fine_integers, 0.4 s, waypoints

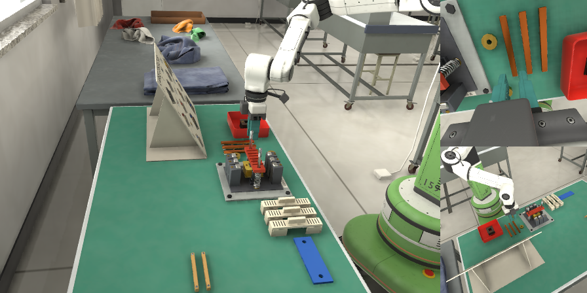R 746 -248 70, 0 0 -100, -37 -93 0, 20. Base. Camera 1410 636 639, -46 -74 -49, -86 50 4
74591,-24764,7007,-30844,5919,70,1975,0,0,0

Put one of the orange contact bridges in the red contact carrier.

74658,-24754,1654,-30865,5879,32,1975,-14,5,0
